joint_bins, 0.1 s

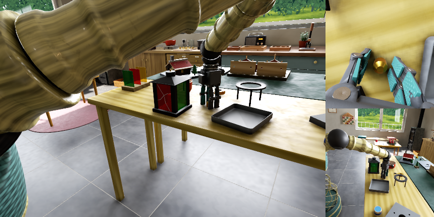R joints 128 51 33 95 -67 -65 -106, 767 -442 18, 0 0 -100, -74 -68 0, 50. Torso joints 483. Camera -37 -575 334, 84 38 -38, 38 -92 -7

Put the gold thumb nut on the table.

128 128 128 128 128 128 128 130 128
